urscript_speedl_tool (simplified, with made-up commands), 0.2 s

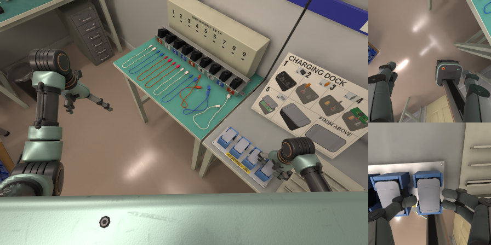R 368 783 198, 3 100 -2, 71 -3 -71, 43, tips 0 -31 129, 12 29 131, -12 29 131. L -367 595 383, 0 100 0, 100 0 1, 126, tips 0 75 145, 12 -74 147, -12 -74 147. Base. Camera 1645, 0 88 47, 100 0 0

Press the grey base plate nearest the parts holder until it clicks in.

right: speedl(in_tool([0.000, 0.001, -0.026, 0.00, 0.00, 0.00]), a=5)
right: rq_move(168)
right: set_thumb([0.000, 0.000, 0.000])
right: set_index([0.000, 0.000, 0.000])
right: set_middle([0.000, 0.000, 0.000])
left: speedl(in_tool([0.000, 0.000, 0.000, 0.00, 0.00, 0.00]), a=5)
left: rq_move(0)
left: set_thumb([0.000, 0.000, 0.000])
left: set_index([0.000, 0.000, 0.000])
left: set_middle([0.000, 0.000, 0.000])
set_base([0.000, 0.000, 0.00])
